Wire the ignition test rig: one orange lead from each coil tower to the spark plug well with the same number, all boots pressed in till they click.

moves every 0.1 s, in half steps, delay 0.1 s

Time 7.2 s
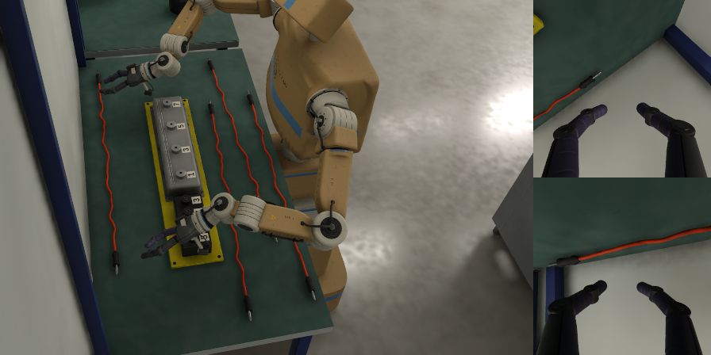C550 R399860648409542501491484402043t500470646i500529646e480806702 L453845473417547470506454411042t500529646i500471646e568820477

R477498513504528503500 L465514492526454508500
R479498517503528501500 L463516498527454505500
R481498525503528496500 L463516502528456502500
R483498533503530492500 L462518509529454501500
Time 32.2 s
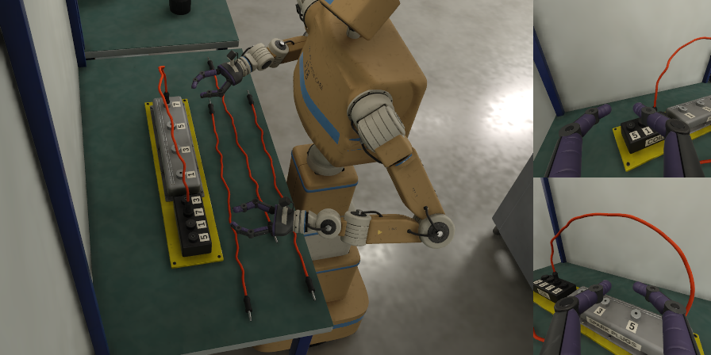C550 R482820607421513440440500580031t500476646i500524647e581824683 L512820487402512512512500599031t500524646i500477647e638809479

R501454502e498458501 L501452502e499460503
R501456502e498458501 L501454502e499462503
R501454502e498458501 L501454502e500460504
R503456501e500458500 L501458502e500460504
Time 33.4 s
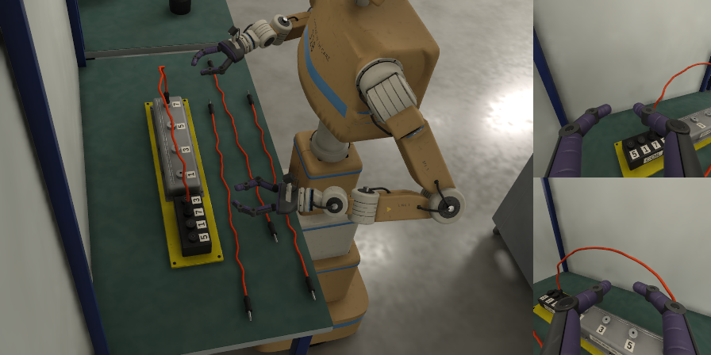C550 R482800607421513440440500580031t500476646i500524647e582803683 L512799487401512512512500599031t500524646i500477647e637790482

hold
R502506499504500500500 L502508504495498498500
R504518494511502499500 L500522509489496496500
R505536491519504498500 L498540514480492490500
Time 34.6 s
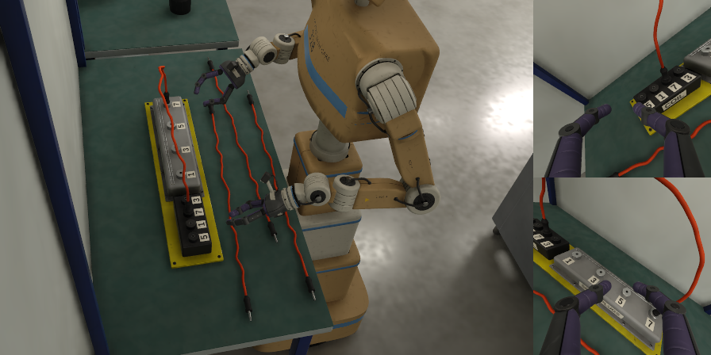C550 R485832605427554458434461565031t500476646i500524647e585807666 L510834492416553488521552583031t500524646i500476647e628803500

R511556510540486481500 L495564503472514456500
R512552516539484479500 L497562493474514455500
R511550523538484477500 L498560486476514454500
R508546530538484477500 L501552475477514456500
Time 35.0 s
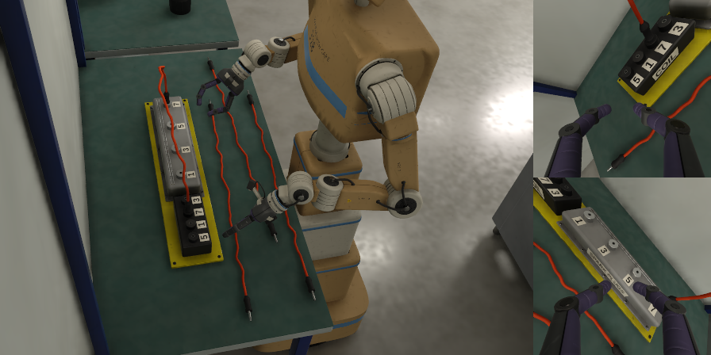C550 R487842608439572467423457547031t500476646i500524647e579809665 L509847490433572484544556570031t500524646i500476647e616807497

R507544537538482477500 L502550463476514454500
R507542543538484477500 L504542454476514454500
R507538548538484477500 L508536447477514456500
R506534550539482475500 L511528444480518454500
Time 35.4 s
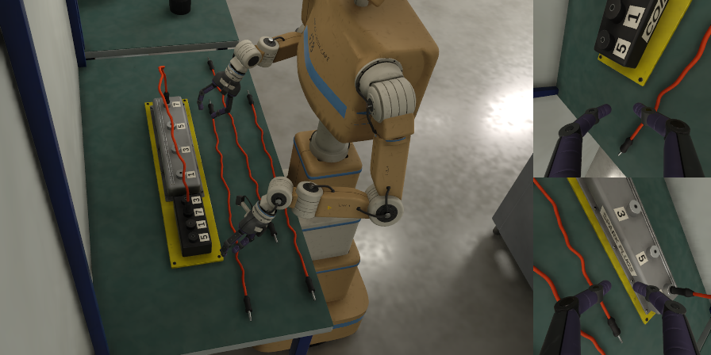C550 R488852617455588483412460525031t500476646i500524647e570810666 L510857480457587476568549554031t500524646i500476647e603807491

R505532553539482475500 L514524438484520452500
R505530556534480475500 L517520439489524454500
R503528556531478472500 L522516436496526455500
R502524555526478470500 L528512438504528458500
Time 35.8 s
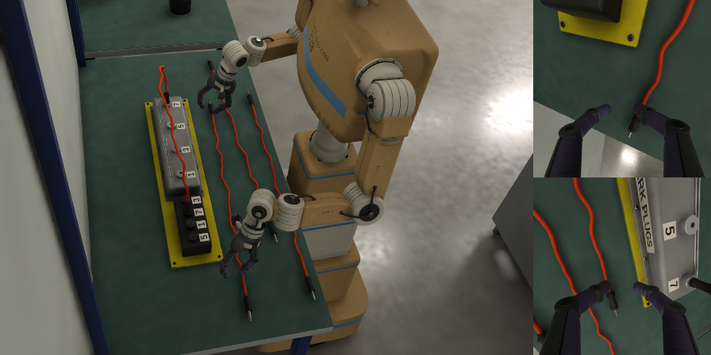C550 R490860629474597501403474502031t500476646i500524647e564811662 L514863466482595473589527537031t500524646i500476647e590808493

R501520553522478472500 L532510438510528462500
R500516547515480475500 L530506448517524470500
R501512539507484479500 L527500458519518480500
R502506528504490485500 L520496473514512489500
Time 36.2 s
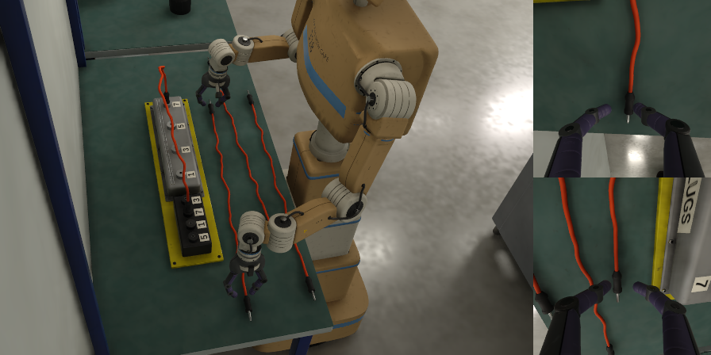C550 R490864639492599509401493486031t500476646i500524647e559811656 L521865455500599486598503521031t500524646i500476647e578805493

R503502516502494490500 L514496482508508494500
R503500510 L508496494504504498500
hold
L503496501
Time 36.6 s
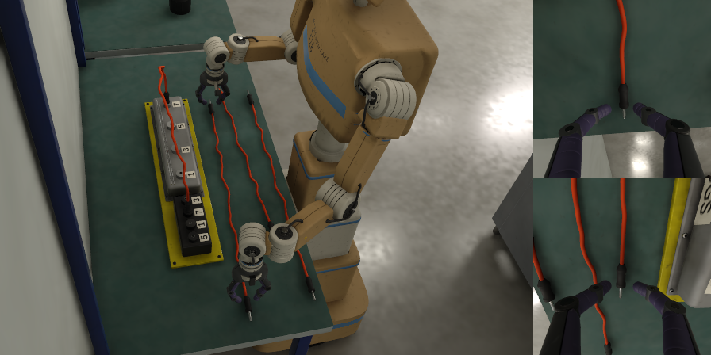C550 R490865641496599510401497483031t500476646i500524647e558811655 L522865453502599490599500517031t500524646i500476647e576804492

hold
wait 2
R502504504 L504504503
R501514506 L504512505
R501526506 L507524505
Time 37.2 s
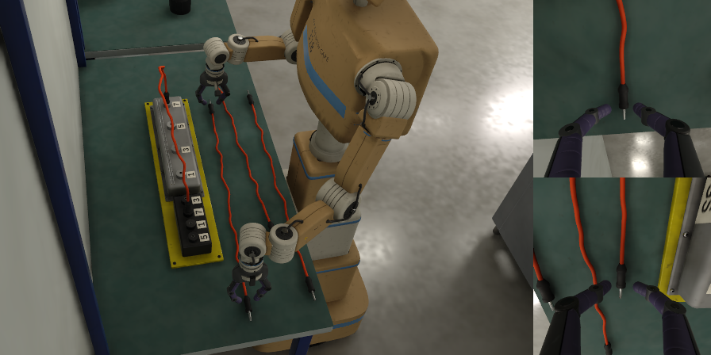C550 R490867642496599510401497483031t500476646i500524647e558811655 L523867453502599490598500517031t500524646i500476647e577805492

R501532506t500506500i500495500 L506532504t500494500i500506500
R502530504500498500500 L504530503
R501524502t500506500i500495500 L501522502500500500500t500494500i500506500
R501516502t500506500i500495500 L501514502t500494500i500506500
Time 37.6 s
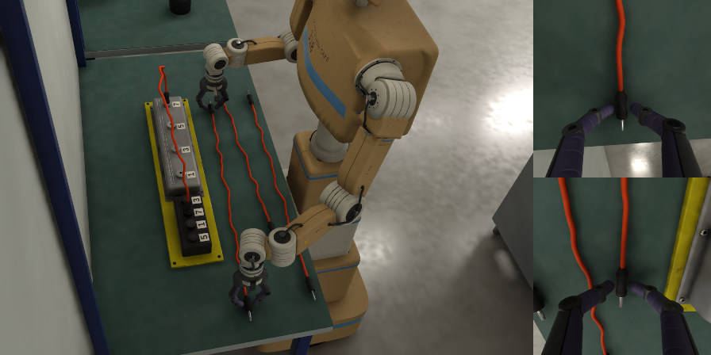C550 R490873642496599510402498483021t500482646i500519647e557811657 L523873453503599490598499518020t500518646i500482647e579804489

R503508501t500506500i500495500 L501508502t500494500i500506500
R503504501t500506500i500495500 Lt500499500i500503500
Rt500507497i500489496 Lt500486494i500519492
Rt500519490i500470485 Lt500474486i500536479
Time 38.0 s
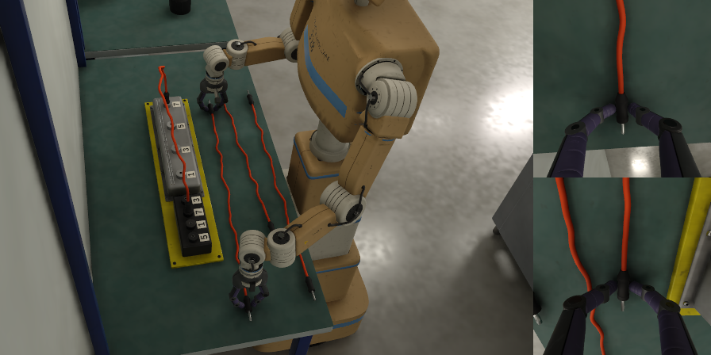C550 R490874642496599510402498483015t500485647i500517647e557811657 L523874453502599490598500517015t500515646i500484647e578804488

Rt500530482i500457471 L504502503t500467479i500547466
R500502500t500533479i500456468 Li500546467
Ri500456469 Lt500469481
Li500545468
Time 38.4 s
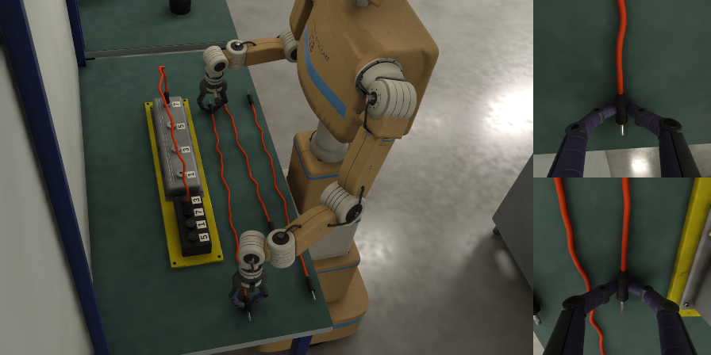C550 R490874642496599510402498483011t500487644i500515646e557811657 L523874453502599490598500517011t500513645i500485646e579804488

Rt500531482
hold
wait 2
Le495490480
Le492482466
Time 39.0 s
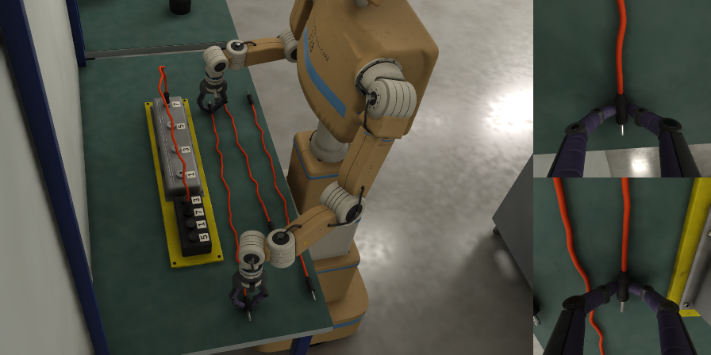C550 R490874642496599510402498483011t500488645i500515646e557811657 L523874453502599490598500517011t500513645i500485646e578803487

Le490478460
Le489476463
Le488474461
Le487472460
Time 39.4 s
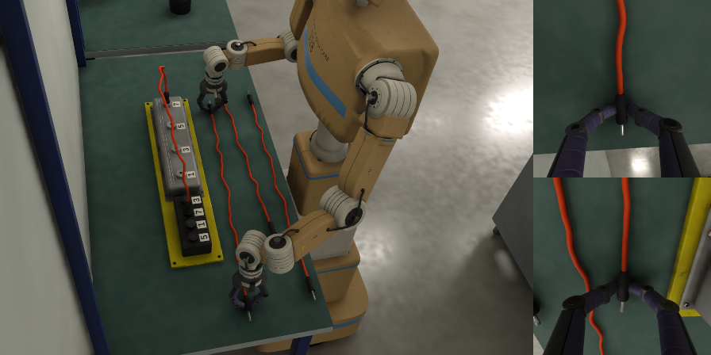C550 R490874642496599510402498483011t500488645i500515646e557811657 L523874453502599489598500518011t500513645i500485646e577799479

Le487470460
Le487468464
R501496502t500530482i500455468 L504496503e489474472
R501488502 L503488501e492484484
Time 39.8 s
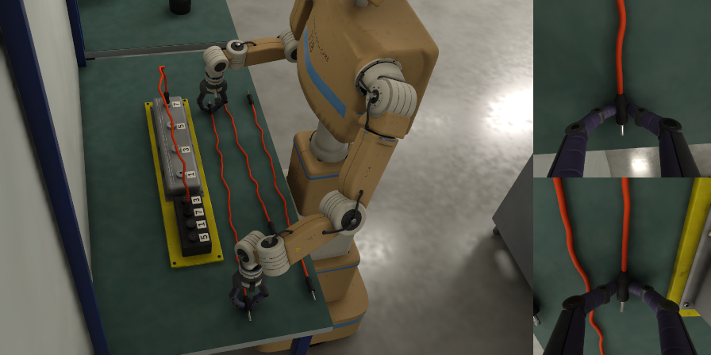C550 R490874642496599510402498483011t500488645i500515646e557811657 L523874453502599489598500518011t500513645i500485646e575793472

R503478501498500505500 L503478501498498505500
R505470497492502515500 L503470501493492517500
R507468497486504527500 L506470504489486528500
R508466494482504536500 L506470513487484537500
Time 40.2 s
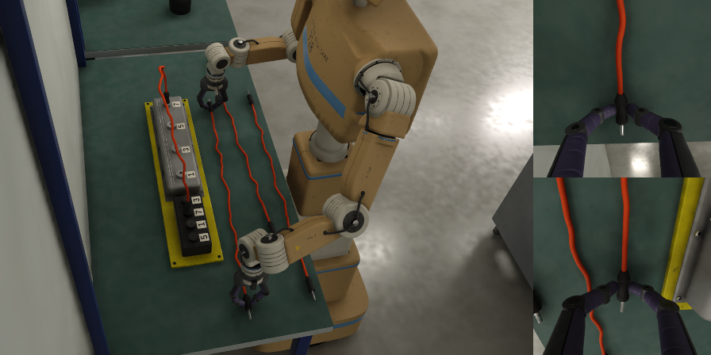C550 R490869641486599505402486484011t500488644i500515646e564811657 L523870453492599485597511523011t500513645i500485646e583795471

R508462494481506538500 L505468520490482545500
R506458495479508539500 L504464527495482549500
R505456496479510539500 L505458529497484550500
R506454499479514539500e577482494 L508454531499484549500
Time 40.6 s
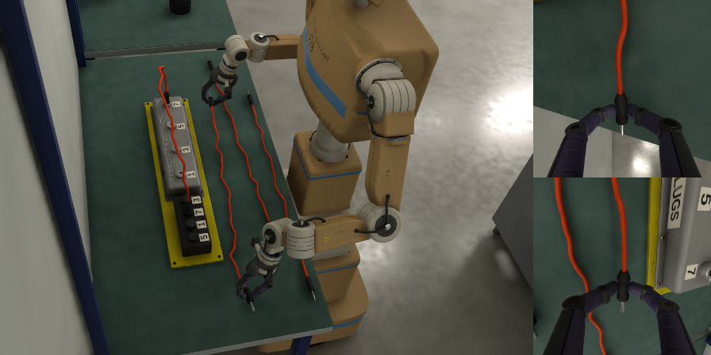C550 R491861639462592493408462492011t500488644i500515646e581810656 L523864457467592478586539532011t500513645i500485646e607796471

R508452503477516535500e573478494 L512450530502482550500
R509450505476516534500 L517446525505482551500
R511452504475516532500 L522444518506480548500
R512454506473518531500 L527444514506478548500
